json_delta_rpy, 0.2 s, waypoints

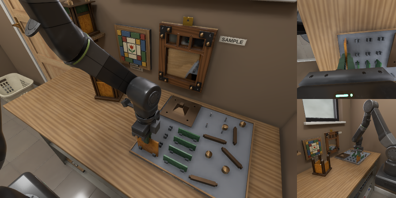R 468 -164 98, 0 0 -100, 100 0 0, 5. Base. Camera 186 -351 596, 64 40 -66, 51 -86 -3

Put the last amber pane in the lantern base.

{"arm": {"position": {"x": 1.6, "y": 2.9, "z": 34.8}, "rotation": {"roll": 0.0, "pitch": -0.1, "yaw": -0.5}, "grip": 0.00}, "base": {"forward": 0.0, "left": -0.4, "turn_left": 0.0}}
